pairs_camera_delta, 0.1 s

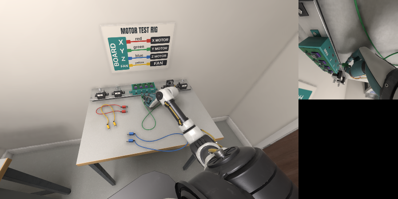R -40 -21 821, -86 -31 41, 3 77 64, 0, tips 16 37 124, 18 58 126, 6 45 63, -10 43 56, -22 41 51. Base. Head -32 45. Camera 631, 2 -69 -72

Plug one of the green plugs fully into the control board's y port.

position x=-1 y=+1 z=+12 rotation rx=+0.0 ry=+0.3 rz=+0.0 thumb thumb_x=+2 thumb_y=+15 thumb_z=-5 index index_x=+1 index_y=-15 index_z=-6 middle middle_x=+0 middle_y=+0 middle_z=+0 ring ring_x=+0 ring_y=+0 ring_z=+0 little little_x=+0 little_y=+0 little_z=+1 | base forward=+0 left=+0 turn_left=+0.0
